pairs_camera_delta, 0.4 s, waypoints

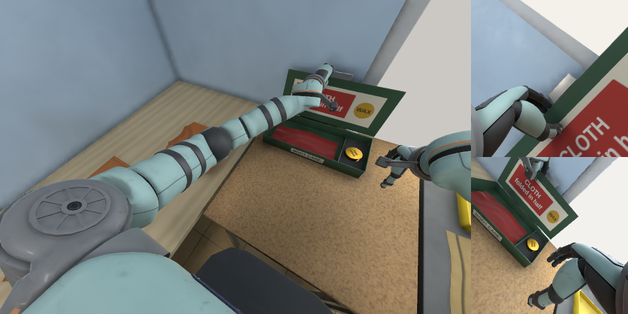R 379 38 426, 9 59 80, 53 -71 47, 63, tips 13 1 105, 18 76 105, 3 77 105. L 313 -268 601, 44 -8 90, -31 92 24, 23, tips 13 -22 104, 17 -59 105, 4 -58 105. Base. Camera 548, -8 -59 -80

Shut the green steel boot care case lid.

R: position x=+0 y=+0 z=+0 rotation rx=+0.2 ry=-0.3 rz=+0.1 grip=+1 thumb thumb_x=+0 thumb_y=+0 thumb_z=+0 index index_x=+0 index_y=+0 index_z=+0 middle middle_x=+0 middle_y=+0 middle_z=+0 | L: position x=-23 y=+28 z=-25 rotation rx=-5.0 ry=-2.3 rz=+1.7 grip=-14 thumb thumb_x=+1 thumb_y=-10 thumb_z=-2 index index_x=+0 index_y=+7 index_z=-2 middle middle_x=+0 middle_y=+3 middle_z=-1 | base forward=+0 left=+0 turn_left=+0.0
